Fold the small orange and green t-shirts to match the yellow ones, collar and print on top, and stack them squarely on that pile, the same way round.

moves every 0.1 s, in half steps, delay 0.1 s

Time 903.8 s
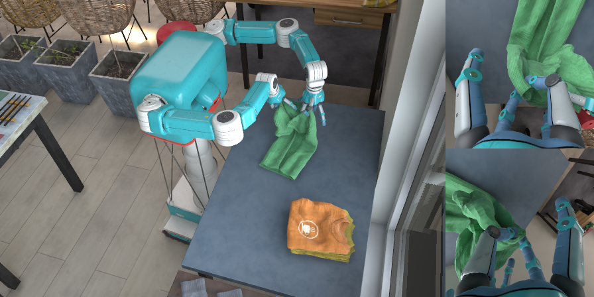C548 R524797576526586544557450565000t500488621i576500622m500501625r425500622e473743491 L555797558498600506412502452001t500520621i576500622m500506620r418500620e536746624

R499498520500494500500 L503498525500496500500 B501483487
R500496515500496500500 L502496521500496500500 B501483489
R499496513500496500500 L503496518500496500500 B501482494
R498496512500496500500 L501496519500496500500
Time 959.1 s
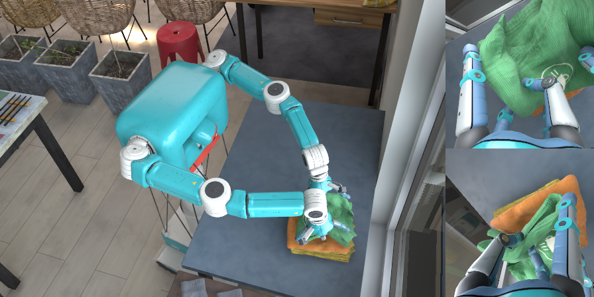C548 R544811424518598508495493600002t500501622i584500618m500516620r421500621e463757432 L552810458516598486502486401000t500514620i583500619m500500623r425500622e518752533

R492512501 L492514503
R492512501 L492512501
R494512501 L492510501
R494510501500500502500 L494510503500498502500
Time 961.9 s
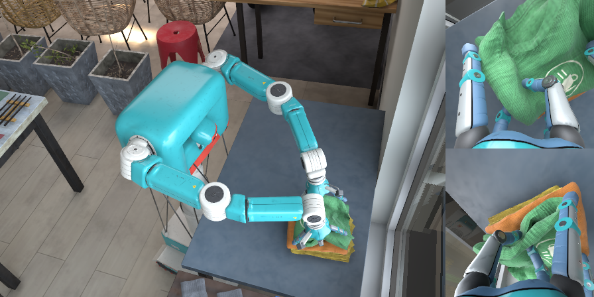C548 R542816424516598508495493600007t500494621i586500617m500514619r414500617e462760431 L550816460514598487502486401005t500515619i586500617m500497620r416500618e520755535

R497496496t500475501i505500496m500520504 Lt500517503i503500497m500468503r490500492
R498496498t500491500m500509502r494500495 L499498506t500506501i503500497m500485501
R497498496m500502500r497500497 L499498506i505500496m500496501r495500496
R497498494t500501500r497500497 L501498506t500499500
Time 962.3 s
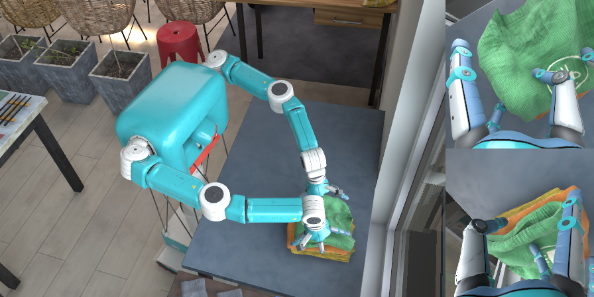C548 R541817423516598508495493600056t500465623i589500615m500535623r406500611e461760430 L550816461514598487502486401056t500535623i592500612m500465623r406500610e521755536

R497498496m500499500 L501498506m500501500
R497498496 L499498506i501500499m500501500
R497498494 L499496506
R497496496 L499496506
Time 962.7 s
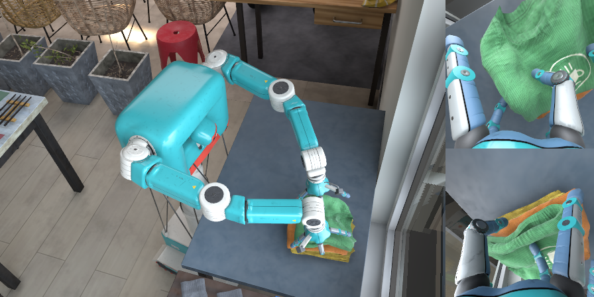C548 R541817421516598508495493600054t500466623i589500615m500534623r404500609e461760430 L550816462514598487502486401055t500534623i596500609m500466623r403500608e522755538

R497496496 L499498506
R497498496 L499498506
R497498496 L499498506
R497498496 L499498506
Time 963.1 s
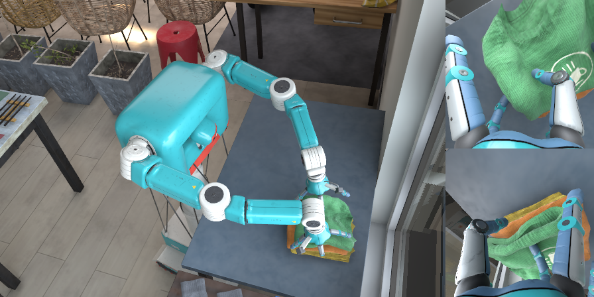C548 R541817420516598508495493600054t500466623i589500615m500534623r404500608e462760431 L550816463514598487502486401055t500534623i596500609m500466623r403500608e524754539

R497498496 L499498506
hold
R498496500
R498496500
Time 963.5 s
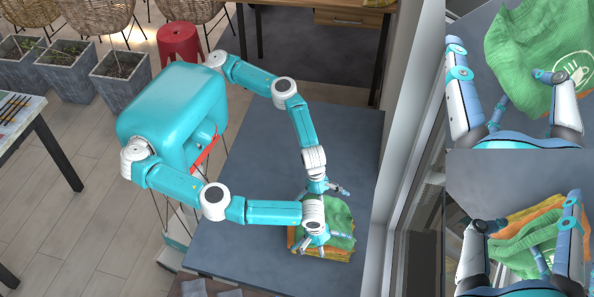C548 R541817420516598508495493600054t500466623i589500615m500534623r404500608e462761431 L550817464514598487502486401055t500534623i596500609m500466623r403500608e524754540

hold
hold
R498490498 L498490502
R495484497502502498500 L499484504500502500500
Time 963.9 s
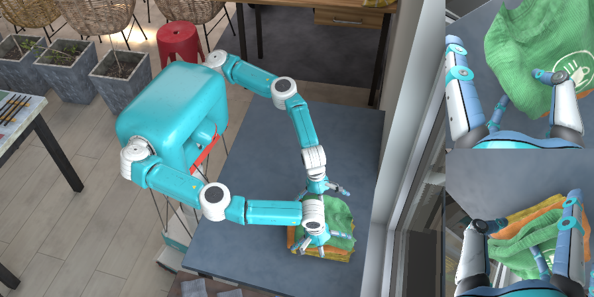C548 R541817420516598508495493600054t500466623i589500615m500534623r404500608e462761431 L550817464514598487502486401055t500534623i596500609m500466623r403500608e524754540

R495474497 L499474506
R495468495e499478492 L497468508
R495462495 L497464510
R491464493 L497464510
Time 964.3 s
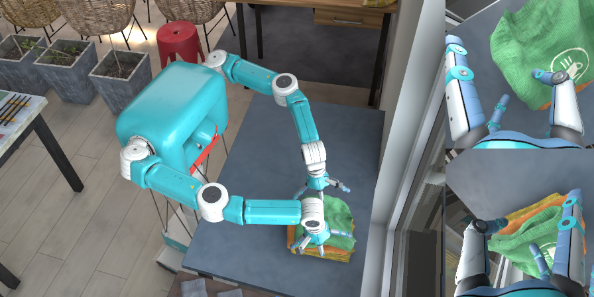C548 R540812418517598508495492600054t500466623i589500614m500534623r404500608e460758428 L550811465514598487501486401055t500534623i596500609m500466623r403500608e526751542

R489466494 L493466509
R489466492 L492466511
R487466494 L492466513
R485468492 L490468514
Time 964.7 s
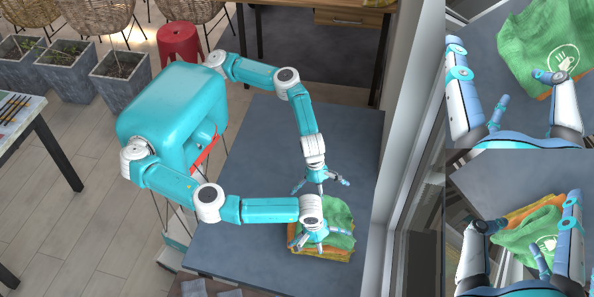C548 R538805417517598508495492600054t500466623i589500614m500534623r404500608e458754425 L549804467514598487501486401055t500534623i596500609m500466623r403500608e528747545

R483468492 L486468512
R483468492 L486468514
R485474496 L488474514
R488482498 L489484510
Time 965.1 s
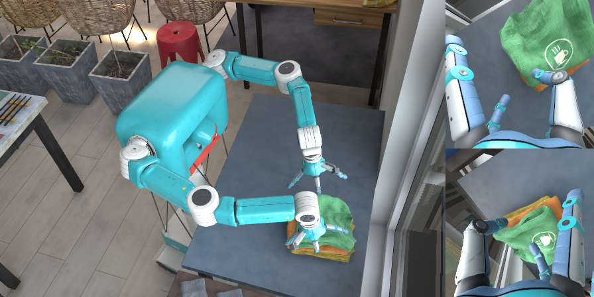C548 R535799415517598508496492600054t500466623i589500614m500534623r404500608e455751421 L547798470514598486501486401055t500534623i596500609m500466623r403500608e530743548

hold
L498494500
hold
hold
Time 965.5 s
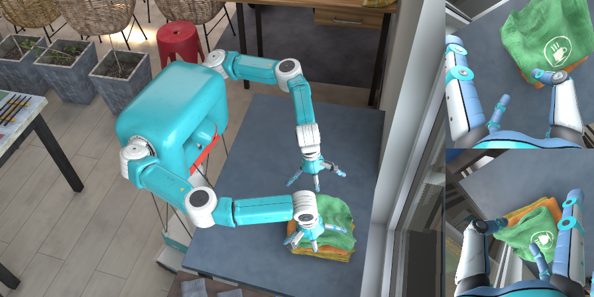C548 R534798414517598508495492600054t500466623i589500614m500534623r404500608e454750420 L546797471514598487501486401055t500534623i596500609m500466623r403500608e530741549

R501496506t500504500i507500494m500496500 L498498498t500496500m500504500
R505496509t500511500m500488500 L501498494500500502500t500488500m500512500
R510498515t500511500m500488500 L502498488t500488500m500512500
R511500519498500502500t500512500m500487500 L502500486500500502500t500488500m500512500
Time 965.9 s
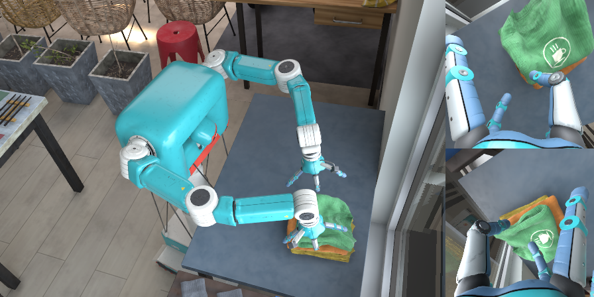C548 R535798416517598508495492600041t500473623i593500612m500528624r404500608e454750420 L546797470513598487501486401041t500527623i596500609m500472623r403500608e530742548

R513502522t500504499m500493498 L503502481500500502500t500496498m500506498
R516504526t500514494i500500499m500479490r503500503 L505504481500498502500t500486493i497500503m500520490r502500502
R518508526t500502499i502500498m500496498r500500501 L505508481500498502500t500498499i501500500m500503499r501500500
R516510524t500511495i501500499m500484492r503500502 L505510481501500504500t500488495i497500502m500516492r502500501
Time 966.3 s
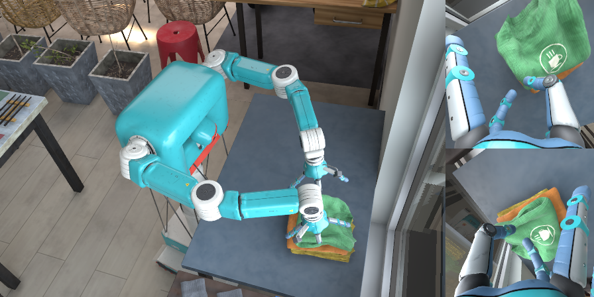C548 R539799420516598508496493600013t500485620i593500611m500511619r404500609e458750425 L548798466512599487502487401013t500514620i595500609m500487619r404500609e526744544

R513510520500498502500t500496504i504500497m500507505r499500499 L504512483t500483490i497500503m500524484r503500503
R510510515t500503499i503500498m500496499r499500499 L502512488500500502500t500503502i501500499m500497502r497500498
R508512511t500511494i500500499m500485491r500500499 L503514492500500502500t500498500i502500498m500505499r498500498
R505516505t500497502i502500498m500507503r497500497 L503516495500500502500t500510506i504500496m500486509r497500497
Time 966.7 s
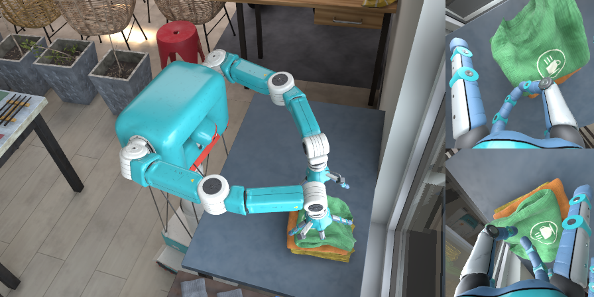C548 R542802424515599508495493600008t500487621i595500610m500509619r407500611e462752431 L549802462509599488502487401000t500509619i593500611m500495616r407500611e522747538

R505522503i503500497 L503520495500500502500t500507504r497500497
R503526504500500502500i503500497r497500497 L504524497501500504500i502500498m500488506r498500498
R503528504i503500497r497500497 L502528498
R500530502i503500497m500502501 L500530498500500502500
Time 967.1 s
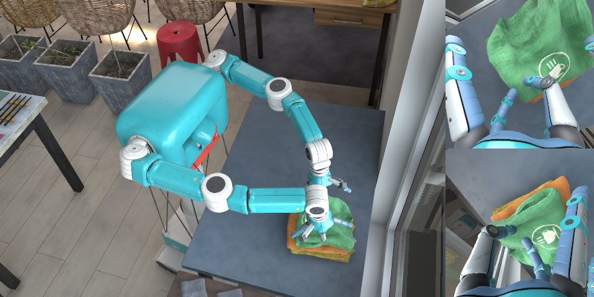C548 R543807425514599508495492600018t500484623i593500611m500515623r408500612e464754435 L550807461506599488502488401018t500516623i596500608m500485623r408500612e520750535

R500528502r494500495 L498528500500500502500m500499500r498500498
R498526500 L498526500500500502500
R496526503500500502500r497500497 L498526500
R494526503r498500498 L494526501
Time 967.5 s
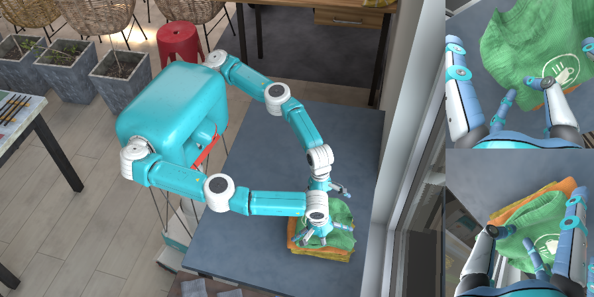C548 R543814425514599508495492600020t500483623i593500612m500517623r405500609e465758437 L550814461505599489503488401020t500517623i596500608m500483623r410500614e518755533

R494524503 L494524501500500502500
R494522501r497500497 L494522501
R494520499 L492520501
R494516501500502502500 L492516503
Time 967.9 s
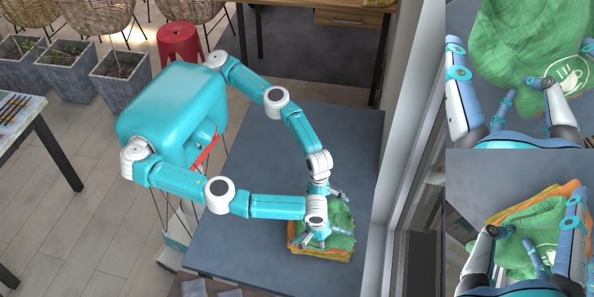C548 R542820425513599509495492600020t500483623i593500612m500517623r406500610e465761437 L548820461504599489503489401020t500517623i596500608m500483623r410500614e517758533

R494512503r498500498 L494512503
R494508503 L496508503
hold
hold
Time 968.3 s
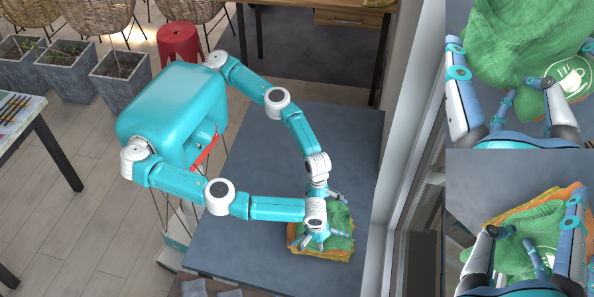C548 R541823425512599509496492600020t500483623i593500612m500517623r406500611e465763436 L548822461504599489503489401020t500517623i596500608m500483623r410500614e518760533

hold
R498498500
Rr498500498
hold
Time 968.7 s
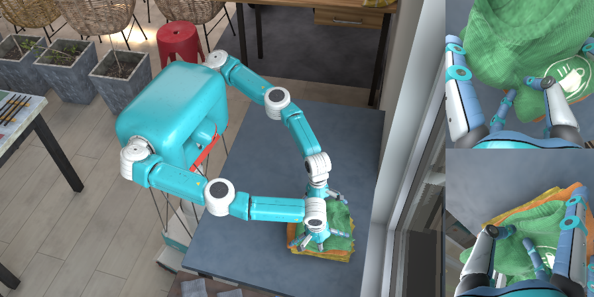C548 R541823425512599509496492600020t500483623i593500612m500517623r406500611e464763436 L548822461504599489503489401020t500517623i596500608m500483623r410500614e518760533

Rm500501500
hold
Rr498500498
hold
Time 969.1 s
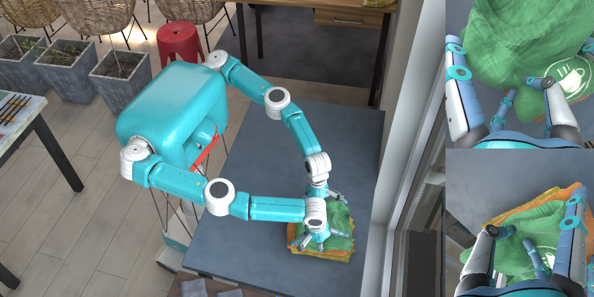C548 R541823425512599509496492600020t500483623i593500612m500517623r407500611e465763436 L548822461504599489503489401020t500517623i596500608m500483623r410500614e518760533

hold
Rr498500498
hold
Rr498500498
